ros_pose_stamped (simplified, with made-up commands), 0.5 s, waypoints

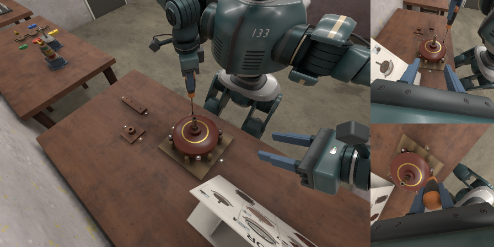R 290 -62 246, -1 1 -100, -67 -74 0, 29. L 369 235 272, -1 -84 -54, -100 6 -7, 54. Base. Camera 604 220 623, -39 -41 -82, -64 77 -8
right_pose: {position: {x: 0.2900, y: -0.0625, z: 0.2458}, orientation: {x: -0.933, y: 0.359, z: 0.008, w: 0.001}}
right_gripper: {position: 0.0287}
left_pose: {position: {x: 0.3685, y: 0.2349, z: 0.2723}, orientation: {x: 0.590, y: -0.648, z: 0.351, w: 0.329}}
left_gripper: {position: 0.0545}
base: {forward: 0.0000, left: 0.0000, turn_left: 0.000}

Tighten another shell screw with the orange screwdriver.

right_pose: {position: {x: 0.2893, y: -0.0627, z: 0.2489}, orientation: {x: -0.988, y: 0.156, z: 0.006, w: 0.002}}
right_gripper: {position: 0.0003}
left_pose: {position: {x: 0.3692, y: 0.2351, z: 0.2724}, orientation: {x: 0.590, y: -0.648, z: 0.351, w: 0.329}}
